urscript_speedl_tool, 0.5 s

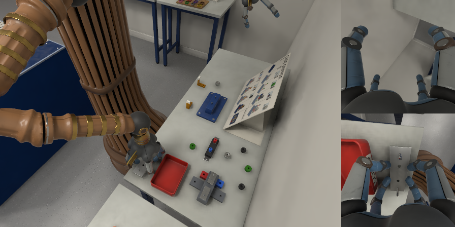R -109 829 398, 0 100 -1, -33 1 94, 58, tips 0 -40 177, 39 9 176, 7 38 175, -37 -7 175. L 508 488 1149, 68 70 21, -62 71 -35, 195, tips 0 110 179, 110 0 179, 0 -110 179, -110 0 179. Base. Camera 845, 0 78 63, 100 0 0

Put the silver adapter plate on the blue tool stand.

speedl(in_tool([-0.127, 0.058, -0.102, 0.00, -0.01, 0.02]), a=5) # right
rq_move(198) # right
set_thumb([0.000, 0.000, 0.000]) # right
set_index([0.001, -0.010, 0.000]) # right
set_middle([-0.008, 0.000, 0.000]) # right
set_ring([0.001, 0.010, -0.002]) # right
speedl(in_tool([0.000, 0.000, 0.000, 0.00, 0.00, 0.00]), a=5) # left
rq_move(0) # left
set_thumb([0.000, 0.000, 0.000]) # left
set_index([0.000, 0.000, 0.000]) # left
set_middle([0.000, 0.000, 0.000]) # left
set_ring([0.000, 0.000, 0.000]) # left
set_base([0.000, 0.000, 0.000])
